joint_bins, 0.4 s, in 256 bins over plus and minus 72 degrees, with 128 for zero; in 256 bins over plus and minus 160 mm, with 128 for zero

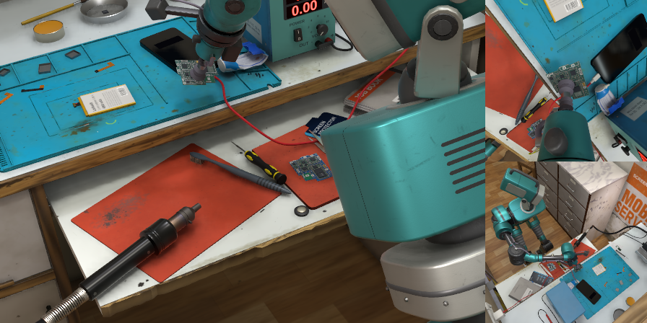R joints 135 11 -100 71 -95 63 -10, 572 71 135, 42 22 -88, 88 -32 34, 0. Torso joints 273. Camera -422 440 772, 73 -32 -61, -44 -89 -7

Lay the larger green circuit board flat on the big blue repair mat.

127 129 128 127 127 127 128 0 128
